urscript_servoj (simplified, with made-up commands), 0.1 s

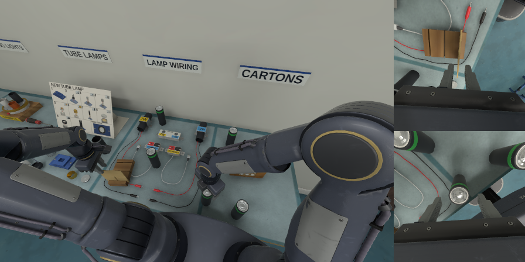R joints -47 40 0 121 -23 37 104, 278 36 167, 0 0 -100, -59 -81 0, 74. L joints 94 17 45 113 -36 45 -105, 249 508 166, 0 0 -100, -97 -23 0, 22. Torso joints 590. Base. Camera 46 22 800, 62 16 -76, 25 -97 0
right: servoj([-0.8264, 0.6932, 0.0076, 2.1056, -0.4057, 0.6399, 1.8232])
right: rq_move(83)
left: servoj([1.6364, 0.2922, 0.7913, 1.9648, -0.6214, 0.7782, -1.8255])
left: rq_move(204)
set_torso([0.590])
set_base([0.000, 0.000, 0.0000])

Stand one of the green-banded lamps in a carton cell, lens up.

right: servoj([-0.8286, 0.7163, -0.0025, 2.1108, -0.4143, 0.6109, 1.8300])
left: servoj([1.6237, 0.3106, 0.7773, 1.9664, -0.6437, 0.7656, -1.8082])
set_base([0.000, 0.000, -0.0002])
